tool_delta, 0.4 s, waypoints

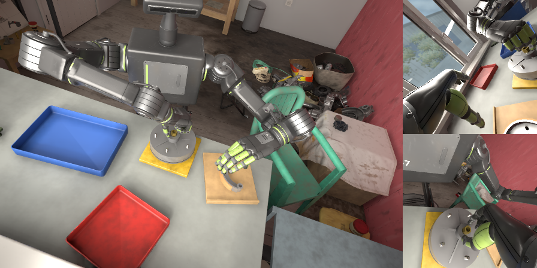R 10 618 523, 0 100 1, 79 -1 61, 17, tips 15 24 124, 15 69 125, 6 43 74, -10 40 66, -22 39 59. L 189 561 372, -37 88 -30, 83 46 32, 96, tips 15 12 123, 21 -106 124, 4 -106 125, -13 -107 122, -28 -104 102. Base. Camera 733, 13 76 64, 99 -16 0

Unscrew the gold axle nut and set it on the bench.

R501500500500500500493t500505500i500496500m500500500r500500500l500500500 L500500500 B500500500
